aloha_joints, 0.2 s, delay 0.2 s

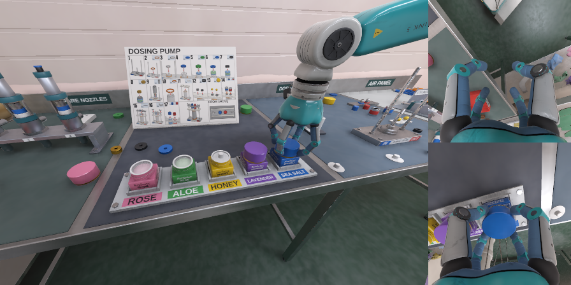R joints 43 81 -63 128 -107 74 46, 324 -349 59, 0 0 -100, -98 -22 0, 51, tips 0 -33 123, 32 0 123, 0 31 123, -32 0 123. L joints 69 79 -74 133 -95 78 -111, 335 291 137, 1 0 -100, -100 1 -1, 59, tips 0 36 123, 36 0 123, 0 -36 123, -36 0 123. Torso joints 483. Base. Head -29 34. Camera 154 -42 273, 72 -39 -57, -48 -88 0
[1.196, 1.372, -1.294, 2.324, -1.657, 1.363, -1.929, 0.47, 0.000, 0.036, 0.123, 0.036, 0.000, 0.123, 0.000, -0.036, 0.123, -0.036, 0.000, 0.123, 0.755, 1.416, -1.094, 2.242, -1.862, 1.293, 0.803, 0.40, 0.000, -0.033, 0.123, 0.032, 0.000, 0.123, 0.000, 0.031, 0.123, -0.032, 0.000, 0.123, 0.483, 0.000, 0.000, 0.000, -0.499, 0.602]

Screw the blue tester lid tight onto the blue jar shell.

[1.195, 1.370, -1.295, 2.323, -1.659, 1.363, -1.928, 0.47, 0.000, 0.037, 0.123, 0.036, 0.000, 0.123, 0.000, -0.037, 0.123, -0.036, 0.000, 0.123, 0.707, 1.397, -1.042, 2.238, -1.884, 1.321, 1.731, 0.27, 0.000, -0.024, 0.120, 0.020, 0.000, 0.119, 0.000, 0.019, 0.119, -0.019, 0.000, 0.119, 0.484, 0.000, 0.000, 0.000, -0.499, 0.602]
